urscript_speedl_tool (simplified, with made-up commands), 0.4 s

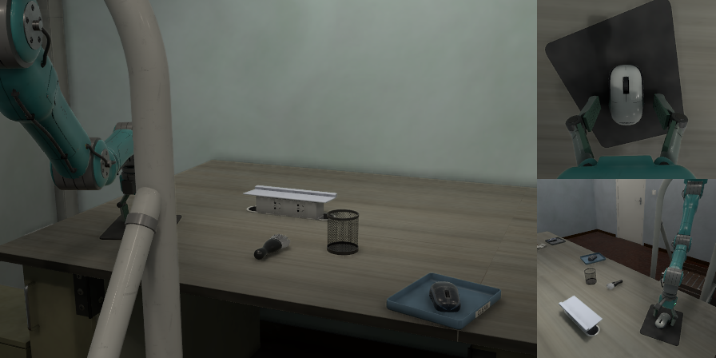R -349 565 1878, 5 99 11, 94 -1 -34, 83. Camera 588, 0 24 97, 100 2 0

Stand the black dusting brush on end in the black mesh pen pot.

speedl(in_tool([-0.001, 0.001, -0.008, 0.00, 0.00, 0.00]), a=5)
rq_move(36)
